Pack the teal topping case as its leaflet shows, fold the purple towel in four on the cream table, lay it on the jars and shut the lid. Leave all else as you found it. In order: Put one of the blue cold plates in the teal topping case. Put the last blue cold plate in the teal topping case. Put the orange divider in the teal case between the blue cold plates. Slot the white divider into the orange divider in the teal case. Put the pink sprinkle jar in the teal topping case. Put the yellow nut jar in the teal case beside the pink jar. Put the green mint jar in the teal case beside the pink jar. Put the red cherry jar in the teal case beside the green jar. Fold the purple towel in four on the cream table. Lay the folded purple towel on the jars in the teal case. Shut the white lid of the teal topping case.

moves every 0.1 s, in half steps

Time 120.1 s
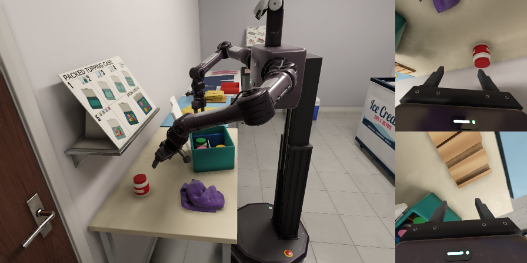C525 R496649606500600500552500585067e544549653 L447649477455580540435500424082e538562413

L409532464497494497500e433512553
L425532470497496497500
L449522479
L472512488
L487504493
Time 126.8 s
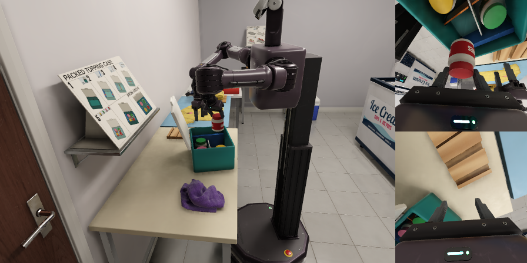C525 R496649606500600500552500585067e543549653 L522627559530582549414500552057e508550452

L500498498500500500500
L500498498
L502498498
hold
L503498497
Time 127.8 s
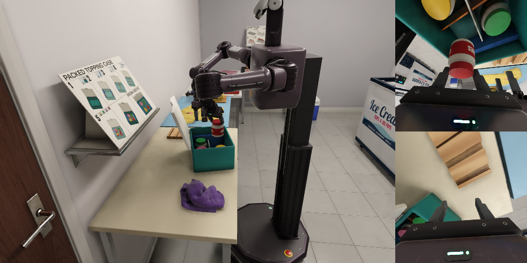C525 R495649606500600500552500585067e543549653 L521638559530582549415500552057e507555454

L503570497
L503572497e496536518
L503572497e498536518
L502566498e498532520
L500556498e501532515
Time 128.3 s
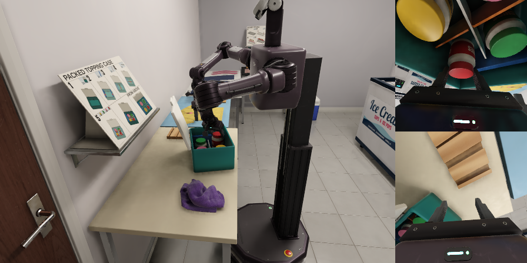C525 R496649606500600500552500585067e544549653 L521658559530582549415500552057e507565458

L501540496e502528509
L503524497e500514508
L503516497
L502512498500500500510
hold
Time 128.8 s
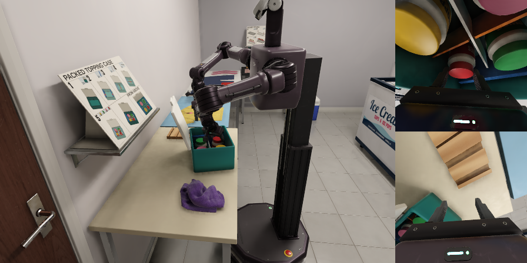C525 R496649606500600500552500585067e544549653 L521664559530582549415500552057e507570460

hold
hold
hold
hold
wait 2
R489500504502488509484 L502488498
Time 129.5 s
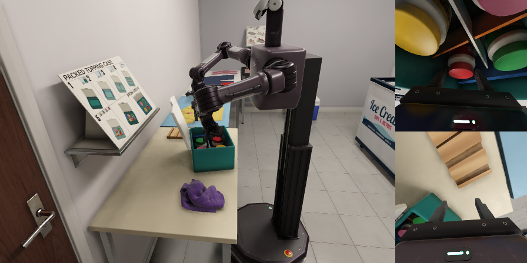C525 R496649606500600500552500585067e543549653 L521664559530582549415500552067e507570460

R475504511505478515500 L502474498
R461508518506468522500e514514509 L502454498
R452510522507460526500e522518513 L502438498
R450508524508458530500 L502430498
R448506524507456532500 L502432498
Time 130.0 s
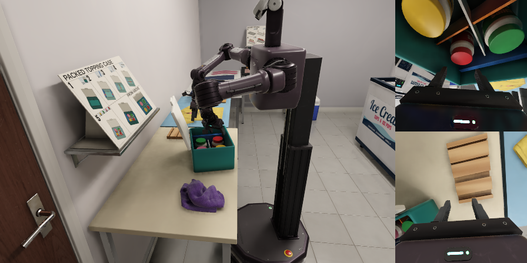C525 R484651611479598502523503597051e548552656 L521651559530582549415500552067e507563457

R448508522503456531500 L502448498
R447506519502456531500 L502466498
R449504520502456531500 L502484498
R451502518500456531500
R452498516495456532500
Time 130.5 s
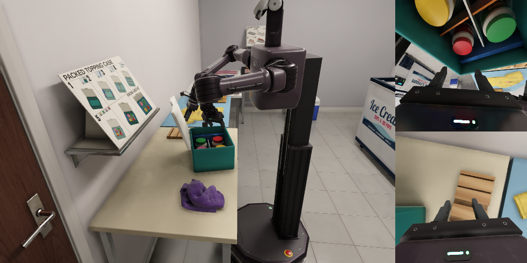C525 R469653618454588490480501598051e559556660 L521643559530582549415500552067e507559455

R456494515491456531500
R462488514488456528500e516516503 Le502502502
R470482514486456528500
R481476514484456527500
R491468512482456525500
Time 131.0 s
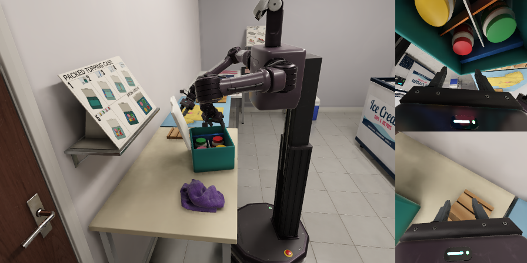C525 R460650622443571458442501581051e563559661 L521644559530582549415500552067e507559455

R506462511481456522500
R518456512479456522500
R530450513475456519500
R541446511474456517500
R547444510472456515500
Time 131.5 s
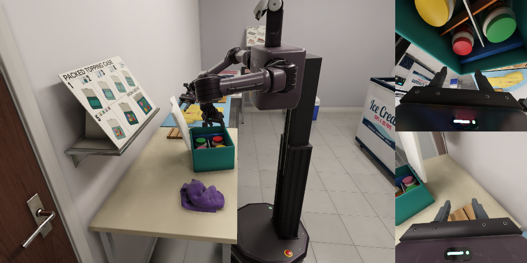C525 R465638627456548424414501551051e563560661 L521644559530582549415500552067e507559455

R549446510475458513500
R541454509479466510500
R532466505484476507500
R520482500
R509492498498496500500
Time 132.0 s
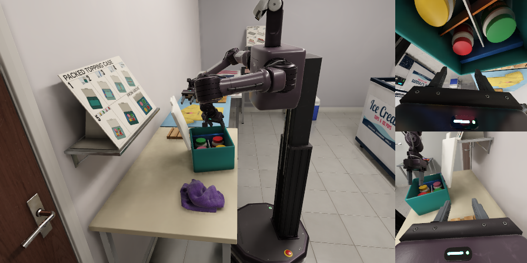C525 R474629629475531408403500526051e561561660 L521644559530582549415500552067e507559455

hold
hold
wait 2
R503496497
hold
R503494497
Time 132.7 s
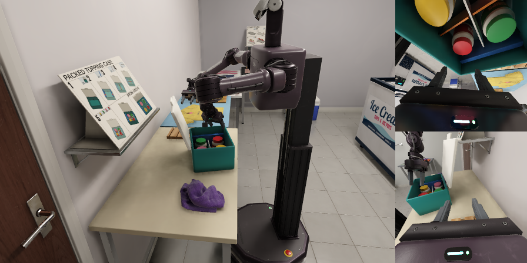C525 R474629629476531408403500526051e560560660 L521644559530582549415500552067e507559455

hold
hold
R505498497
B500502499
B499509498
B497519496
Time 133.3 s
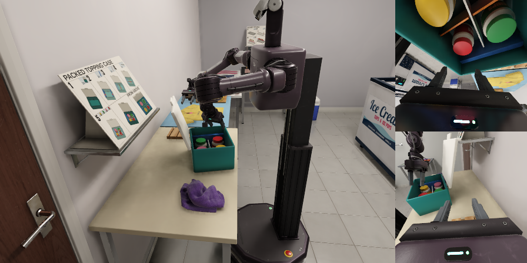C525 R474629629476531408403500526051e561560659 L521644559530582549415500552067e507559454

B495530493
B494539491
B493547489
B492554488
B491559486
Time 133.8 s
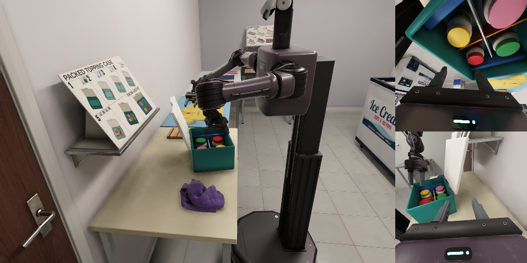C525 R481628610472531409404500529051e569560638 L526644538532582548417500555067e508559434

B490563485
B490565485
B490566485
B491565485
B491564485
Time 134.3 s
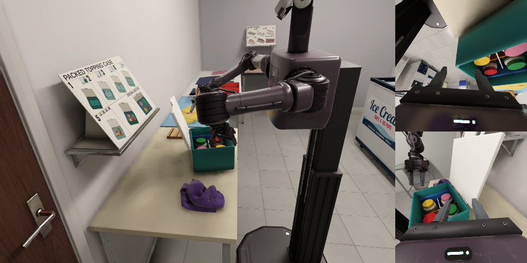C525 R491628580467531411406500535051e580560603 L532644506534582546420500560067e507559404

B491560486
B492554487
L502498500 B493547489
B494539490
B495530493
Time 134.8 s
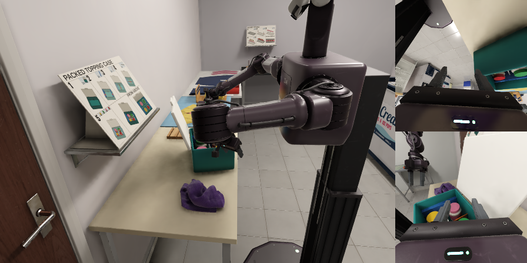C525 R497628557463531413408500539051e587560576 L534643481537582544423500564067e505559380

B497521495
B498511498
hold
hold
hold
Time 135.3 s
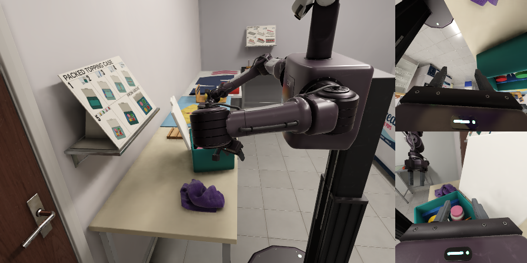C525 R498628552462531413408500540051e589560570 L535644476537582544423500564067e505559375

hold
hold
hold
hold
hold
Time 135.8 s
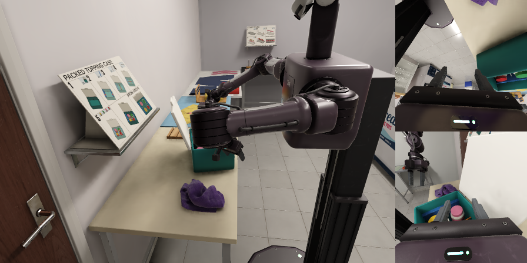C525 R498628552462531413408500540051e589560570 L535643476537582544423500564067e505559375

hold
R503502486 L495506493497510505475
R504508472 L486516487494520511500
R506520452 L479524483490528516500
R508530432 L474532480488536520500
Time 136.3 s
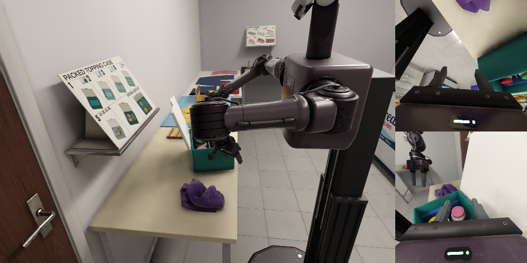C525 R499631547462531413408500540051e590561570 L532647474536586535433498574067e504557380

R510538414 L470534479487540524500
R510544408 L470532479486540526500
R509542412 L470532479488540526500
R509534422 L467532481489538524500
R508524444 L467532481491538525500e512478558
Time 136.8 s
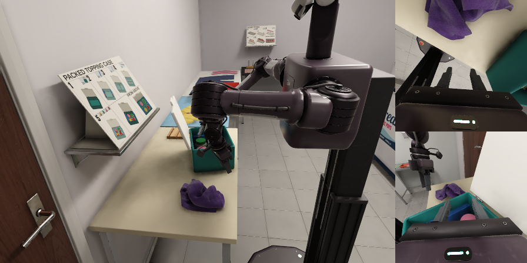C525 R500642526462531413408500540051e588564569 L524656469526596514463496593043e506550396

R505514466 L467532481492540527500
R503504484 L467530483492540527500
L466528485493538525500
R502498498 L474524486495530522500
L482518488499522516500e504508517
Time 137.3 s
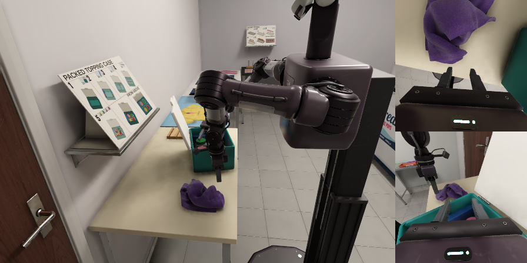C525 R501645520462531413408500540051e588565569 L514665465504600501501499600042e509546407

L490508492498512508500e499514504
L497502495499504504500e498516500
hold
hold
hold
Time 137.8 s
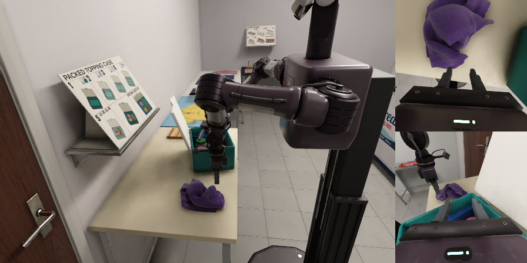C525 R501645520462531413408500540051e588565569 L512666464500600500507500600042e508548407

L507510497498494500500
L509524496494486499500
L513538497490478500500e503550523
L513546497490476500500e506564520
L507546495492484498500e506562510
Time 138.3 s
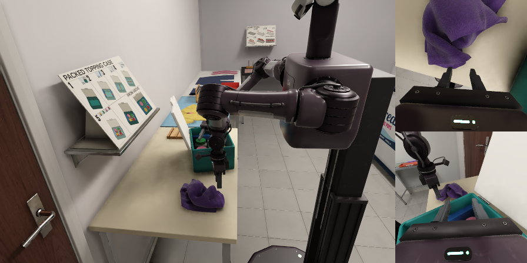C525 R501645520462531413408500540051e587564569 L514674464501600494493506600042e509558410

L499540496496492499500e505558505
L493536494e505546505
L493532496e506536501
L495528497e506532501
L498522498e505528503
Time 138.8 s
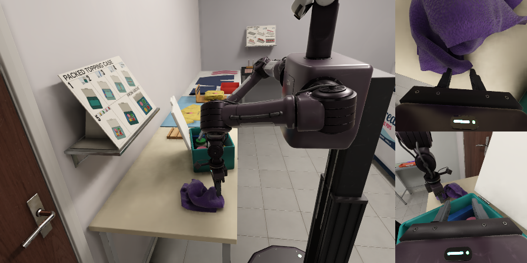C525 R501645520462531413408500540051e588564569 L513684464502600492489508599042e510569410

L500512498e504518501
hold
L500504498500500500460
L500504498500500500460
L502504498502500500460
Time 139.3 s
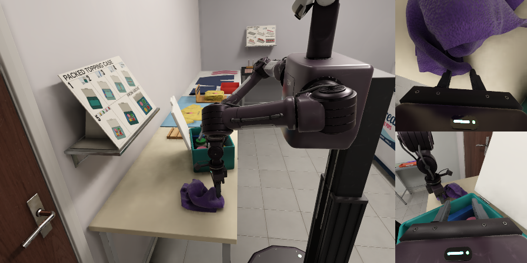C525 R501645520462531413408500540051e587565569 L513685464501600491489509599042e511571411

hold
L500504498502500500462
hold
L502506500
hold
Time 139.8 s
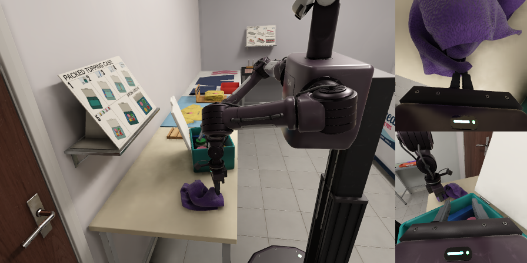C525 R501645520462531413408500540051e587565569 L512685464500600491489509599005e511571411

R500498498
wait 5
L504500499
L504492499e498506491
L504478499e496506483
L502460498
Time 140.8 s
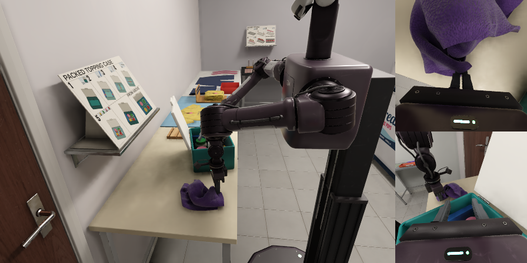C525 R501645520462531413408500540051e588565569 L513683464501600491489509599005e510572408

L499444496
L497434493
L492430488502500498500e488448481
L485426483
L473422472502500500500
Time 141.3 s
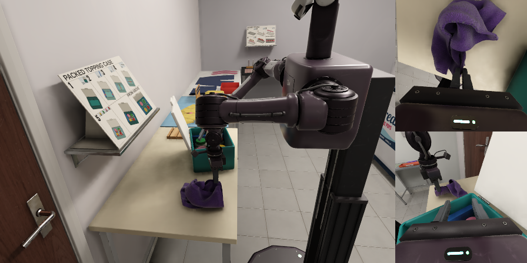C525 R501645520462531413408500540051e588565569 L510665462501600493489508599005e507560402

L465418464504500501500
L458414458506500499500e493438437
L456410456506500499500e500432443
L459406461e508422453
L465404464504500501500e515422458
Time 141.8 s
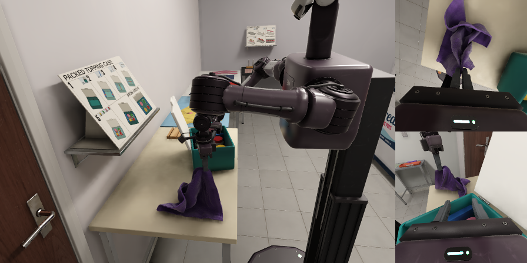C525 R501645520462531413408500540051e588565569 L499641451501600497489503599005e506542386

L470406469504500501500e517436461
L475410474e521438470
L478414477502500498500e525436479
L482414480e526442483
L485414483502500500500e531440488
